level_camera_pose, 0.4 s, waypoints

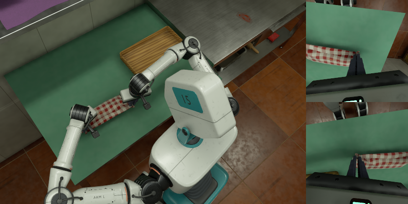R -17 1159 585, -12 98 16, -92 -5 -39, 8. L -229 1162 447, -12 98 15, -61 5 -79, 2. Base. Camera 1235, 7 89 45, 100 -7 0
R496790396488598516408495461008 L443790362488598515439505421002 B500500500

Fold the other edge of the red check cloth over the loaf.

R495803398489598514408495462008 L442803363489598514439505421000
